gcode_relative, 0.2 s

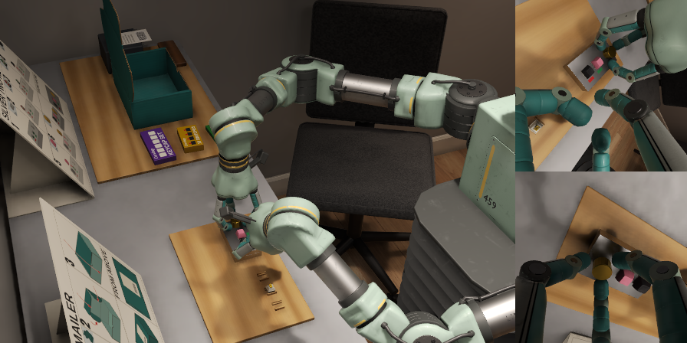R 514 -326 53, 0 0 -100, 5 100 0, 28, tips 0 -22 147, 19 11 147, -19 11 147. L 510 -216 117, -4 -72 -70, -6 -70 72, 9, tips 0 0 147, 16 -9 109, -16 -9 108. Base. Camera 887 660 1040, -31 -71 -63, -92 39 0

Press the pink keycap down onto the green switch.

T1 G91 G1 X0.0 Y0.0 Z0.0 A0.0 B0.0 C0.0 S28.2
T2 G91 G1 X2.9 Y-30.5 Z-17.0 A0.0 B0.1 C0.3 S9.3
